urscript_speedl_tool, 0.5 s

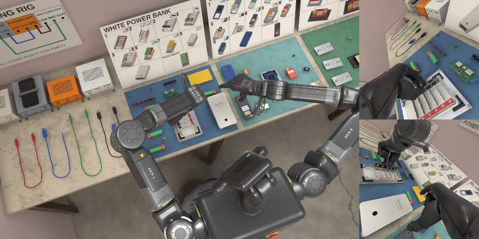R 201 1179 530, -22 97 13, -84 -26 48, 60, tips 15 -4 125, 15 98 126, 6 44 74, -10 40 66, -21 39 60. L -35 1240 450, 12 99 6, 95 -13 28, 1, tips 15 -39 124, 24 -56 125, 6 -55 125, -10 -43 56, -22 -40 53. Base. Camera 1279, -1 94 33, 100 1 0

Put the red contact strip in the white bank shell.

speedl(in_tool([0.000, 0.000, 0.000, 0.00, 0.00, 0.00]), a=5) # right
rq_move(95) # right
set_thumb([0.000, 0.000, 0.000]) # right
set_index([0.000, 0.000, 0.000]) # right
set_middle([0.000, 0.000, 0.000]) # right
set_ring([0.000, 0.000, 0.000]) # right
set_little([0.000, 0.000, 0.000]) # right
speedl(in_tool([0.027, -0.021, -0.032, 0.03, -0.05, 0.36]), a=5) # left
rq_move(181) # left
set_thumb([0.000, 0.026, 0.000]) # left
set_index([0.000, -0.023, 0.002]) # left
set_middle([0.000, -0.024, 0.002]) # left
set_ring([0.001, 0.006, 0.012]) # left
set_little([0.000, -0.001, 0.005]) # left
set_base([0.000, 0.000, 0.000])
